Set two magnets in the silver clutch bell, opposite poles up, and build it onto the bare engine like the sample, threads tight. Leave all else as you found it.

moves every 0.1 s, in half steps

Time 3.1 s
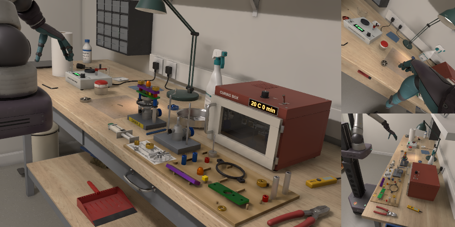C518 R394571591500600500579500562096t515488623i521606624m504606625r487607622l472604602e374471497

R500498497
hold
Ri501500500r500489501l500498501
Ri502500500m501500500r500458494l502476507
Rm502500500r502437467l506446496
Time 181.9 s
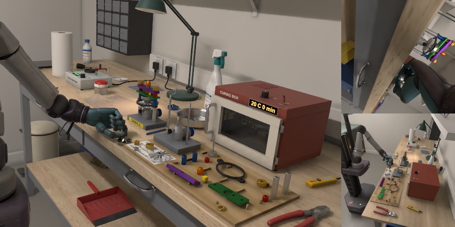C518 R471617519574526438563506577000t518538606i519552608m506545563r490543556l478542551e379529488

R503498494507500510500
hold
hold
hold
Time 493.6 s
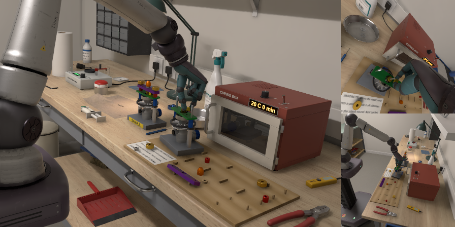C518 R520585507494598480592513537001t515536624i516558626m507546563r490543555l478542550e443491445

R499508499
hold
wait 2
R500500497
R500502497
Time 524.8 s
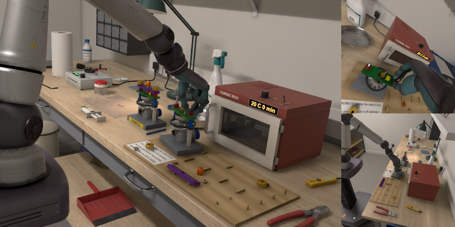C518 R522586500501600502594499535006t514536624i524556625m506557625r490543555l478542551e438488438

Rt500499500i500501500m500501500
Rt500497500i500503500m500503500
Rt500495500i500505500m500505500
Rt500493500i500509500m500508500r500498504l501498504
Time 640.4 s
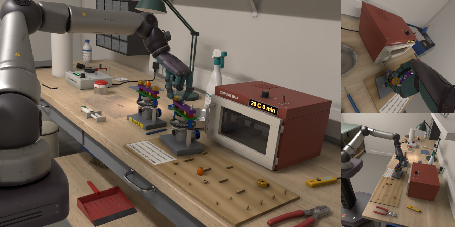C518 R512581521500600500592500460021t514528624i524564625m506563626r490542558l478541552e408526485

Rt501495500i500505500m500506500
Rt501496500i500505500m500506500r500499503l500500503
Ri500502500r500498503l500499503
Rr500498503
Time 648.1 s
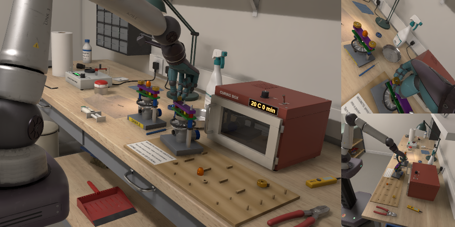C518 R512581521500600500555500583017t515530624i524563625m506561625r490540562l479539556e437491447

R499498499500528500500t502517495r500500497l500500498
R499498499500536500500r500500497l500500498
R499498499500540500500t502519494i498492497m499491496r500500497l500500498
R500498497500540500500t503517494i498493497l500501498
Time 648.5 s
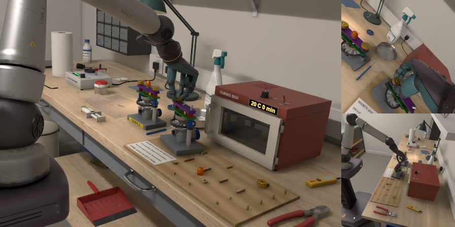C518 R512581522499600500568500573016t513530624i524561625m506562625r491540559l479539554e432492450

R500498497500538500500t504516495i498494498m500492497r499501498l500501498
R500496497501532499500t505517495
Rt506519494i499492498m500490496l500501499
Rt505516496i499494498m499492497r500501499
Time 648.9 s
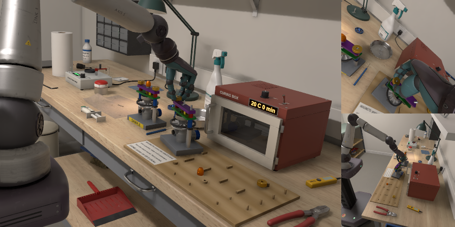C518 R512581522500600501580500559016t513530624i524561625m507562625r490541557l478541552e426494455

R500498497500504500500t501505499i500498499m500497499r501500500
Rt500499500i500501500m500501500r500500501l500499501
Rt500497500i500503500m500503500
Rt500495500i499505500m500505500
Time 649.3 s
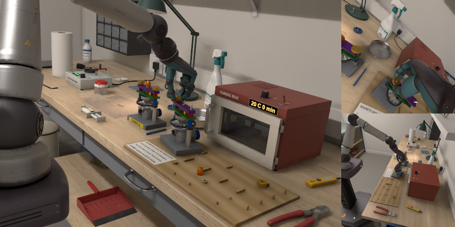C518 R512581522500600500581500559021t512528624i524564625m506565626r490541558l478540553e426494455

hold
Rt501498500i500503500m500504500r500499502l501500501
Rt502499500i500502500r500500502
Ri500502500r500500502l500500502
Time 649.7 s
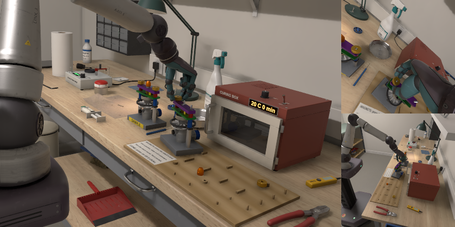C518 R512581522500600500581500559029t513525624i523568625m506569626r490540560l479540554e425494455

Rt502499500r500501504l501498503
Rr500500504l501498503
Rl501499503
Rr500500502
Rr500500502
Rl500500501
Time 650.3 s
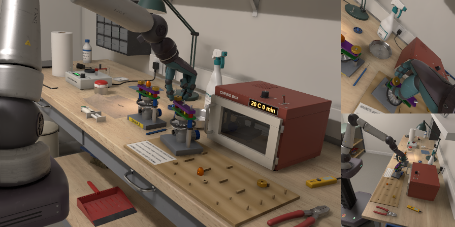C518 R512581522500600500581500559030t515524624i523569625m506570626r490541565l479538558e425494455

hold
R500498497500492500500r500500501l500501501
R500498497500480500500
R501498496500466500500
R501498496500456500500
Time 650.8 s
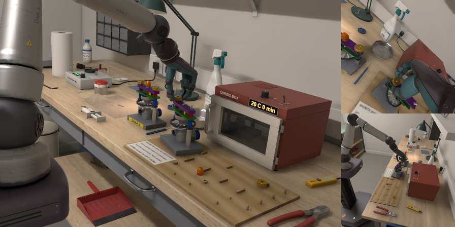C518 R512581522500600500576500565030t515524624i523569625m506570626r490541566l479539559e429493453

R501498496500450500500e555486464
R500496497500446500500
R499496499501448499500
R500496497503454500500t500504500i500496500m500494499
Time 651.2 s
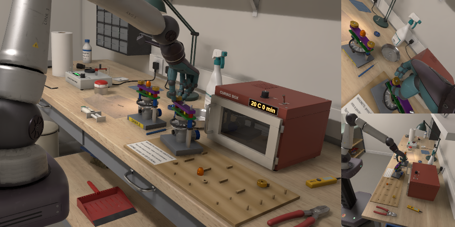C518 R512581522500600499555501584030t515524624i523569625m506570626r490541566l479539559e437491448

R500496497503468500500
Rm500494500
Rt500503500i500496500m500495500
Rt500503500m500495500
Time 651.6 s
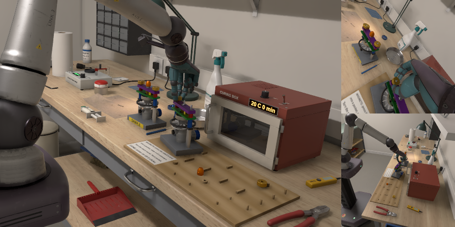C518 R513581522500600500543500590021t515528624i523564625m506563626r490541566l479539559e441491446

R500500497500500500500t500498500i500496500m500500499
R498500496t500503499i500499500m500498499
Rt501513496i499496498m500493497r500500498l500500498
Rt502518496i499493498m499491497r500500497
Rt502515496i499493498r500500497l501500497
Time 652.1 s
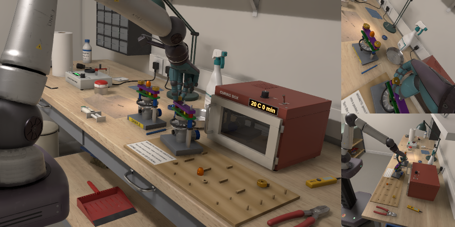C518 R512581522500600500543500590017t515530624i523562625m506562625r490541564l479539558e441491446

R500498497500502500500r500500497
R500498497500510500500t502515495i499492497m500490496r500500497l501501498
R500498497500520500500t502518494i499491497m500489495r500500497l500500498
R500500497500530500500t502520494i498490497m500488495r500500497l500500498
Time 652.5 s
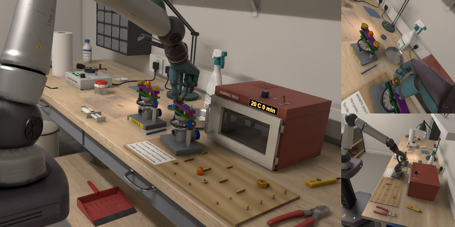C518 R512581522500600500545500589017t515530624i524562625m506561625r490541561l479540555e440491446

R500498497500538500500t503521493l500500498
R500498497500542500500r500501497l500501498
R500498497500544500500m499487494l500501498
R500500497500542500500
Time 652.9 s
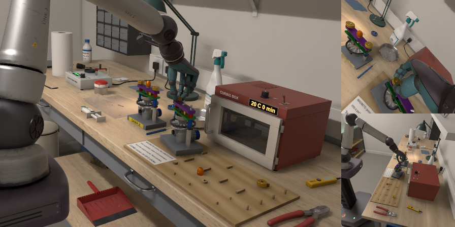C518 R513581521499600500564500577016t512530624i523562625m507561625r490541558l479541552e435491449

R499498499500540500500t507521493m499488495r499501499l500501499
R499498499500536500500
R499498499500530500500
R499498499500520500500t508521493i498490496r500501499
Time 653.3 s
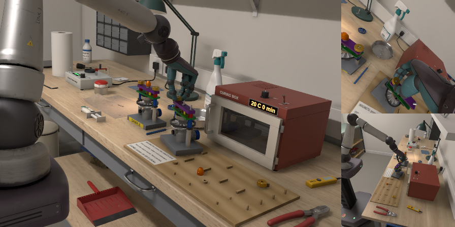C518 R513581521499600500578500562015t512530624i523562625m506560625r490542557l478541551e428493454

Rt506516495i499492497m500492496
Rt502506499i500497499m500497499
Rt500499500i500501500m500501500r500499500
Rt500497500i499503500m500503500
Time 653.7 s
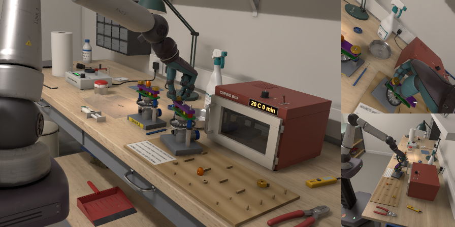C518 R513581522499600500581500559018t511529624i524562625m506561625r490542556l478542551e426494455

Rt501495500i499505500m500505500
Rt503495500i500507500m500508500r500499502l501498502
Rt503497500i500504500r500499506l501498505
Rm500503500r500499505l500499505
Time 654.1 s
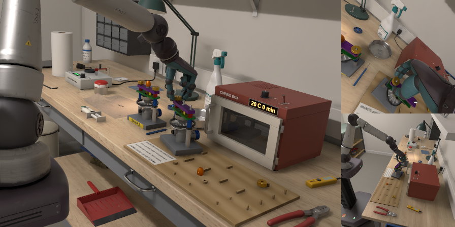C518 R512581522499600500581500559030t513524624i523569625m506569625r490541559l479540554e426494455

Rl500499503
Rt501500501r500500502l500500502
Rr500500502
Rr500500502l500500502
Rr500500502
Rr500500502l501500502
Rr500500502
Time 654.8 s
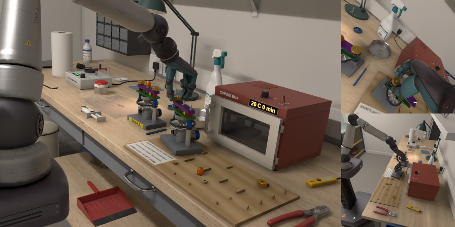C518 R512581522499600500581500558031t515524625i523569625m506570625r490540565l479539559e426494455

hold
R500498497501490499500
R499498499501480499500
R500498497500468500500
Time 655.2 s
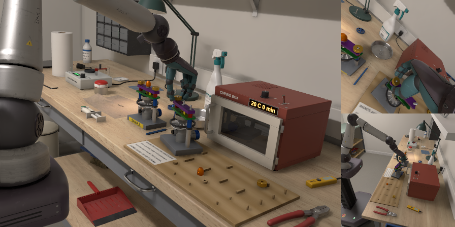C518 R512581522500600500577500563031t515524625i523569625m506570625r490540566l479539560e428494454

R498500496500458500500e547486467
R498498496500450500500
R500498497501446499500
R500496497501448499500
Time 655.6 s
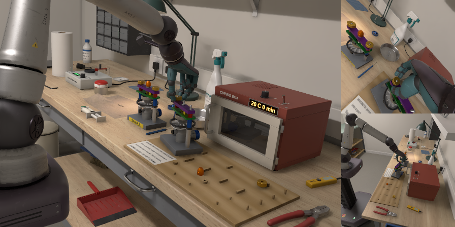C518 R512581522500600500558500581031t515524625i523569625m506570625r490540566l479539560e436491448

R500496497501454499500t500506500i500497501m500495500
R500496497501468501500
Rt500506500i500496500m500495500
Ri500494500m500495500
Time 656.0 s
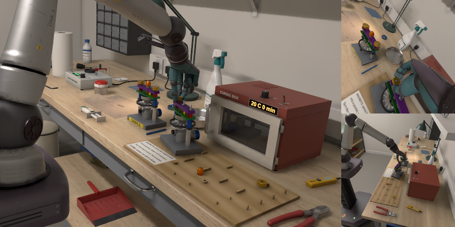C518 R512581522500600500543500590021t515529625i523565626m506564625r490540566l479539560e441491445

Rt500500499i500494500m500495500
Ri500494500m500495500
Rt500509498i500497499m500498499
R498498496t502519495i499494497m500495497r500500497l500500498
Rt503527491i498490496m499491495
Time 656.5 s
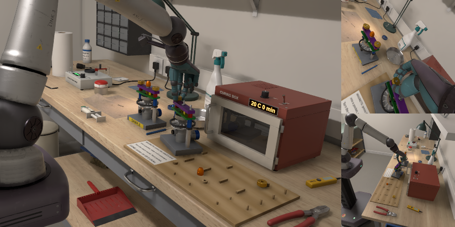C518 R512581522499600500543500590017t515530624i524562626m506562625r490540565l479539559e442491445

Rt502526491i498488496m499489495r500500497l501500497
R499498499501502499500r500500497
R500498500501510499500r500500497l501500497
R500498497500520500500r500500497
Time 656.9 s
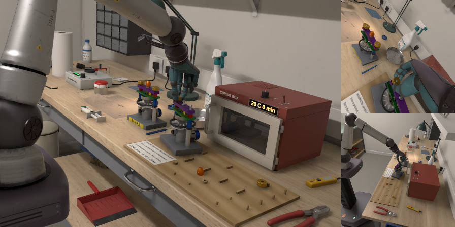C518 R512581522500600500544500590016t515531624i524562625m506561625r490540561l479539556e441491445

R500498497500528500500t503525491r500500497l500500498
R500498497500532500500r500501497l500500498
R501498499500524500500
Rt505525491i498489496r500501498l500501498
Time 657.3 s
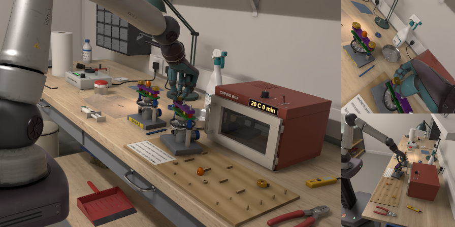C518 R512581522499600500557500582015t513531624i524561625m506562625r491541558l479539553e438491447

hold
hold
Rt507525491r499501499l500501499
hold
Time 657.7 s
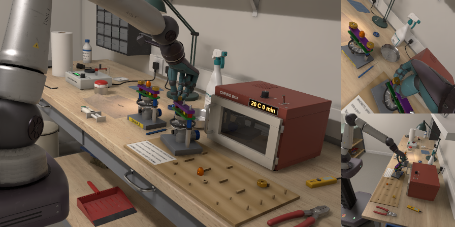C518 R512581522499600500559500581015t513531624i524561625m506562625r490541557l479541552e437491447

hold
R498498496500514500500r500502499
R498498496500526500500
R498498496500526500500
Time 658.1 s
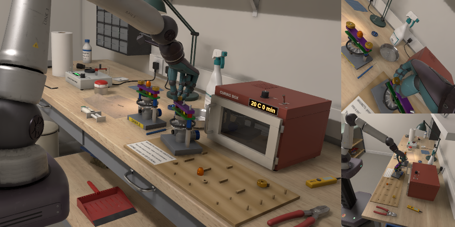C518 R512581522499600500563500578015t513531624i524561625m506562625r490543556l478541551e435491448

hold
hold
Rt508524491i497488495m500487494l500501500
hold
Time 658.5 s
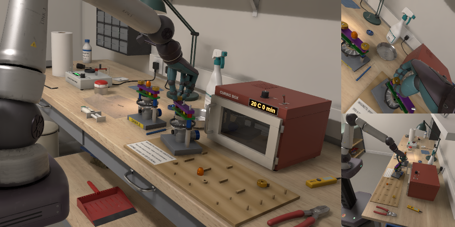C518 R512581522499600500568500573015t513532624i524561625m506562625r490543556l478542551e433492449

hold
R500498497500514500500
R500498497500526500500
R499498499500526500500
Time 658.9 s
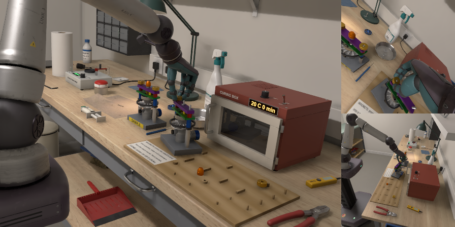C518 R512581522499600500572500569016t514531624i523562625m506562625r490544555l478542551e432492451

hold
Rt508524491
R498498496
hold
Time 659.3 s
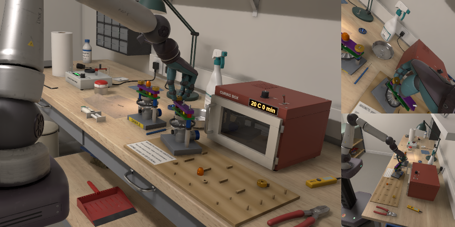C518 R512581522499600500577500564016t514531624i523562625m506562625r490544555l478542551e429493453

hold
R498498496500514500500
R500498497500526500500e463518534
R500498497500526500500
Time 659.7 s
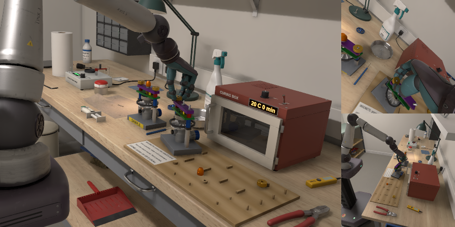C518 R512581522499600500579500562016t514532624i523562625m506562625r490544555l478542551e427494454

hold
hold
hold
hold
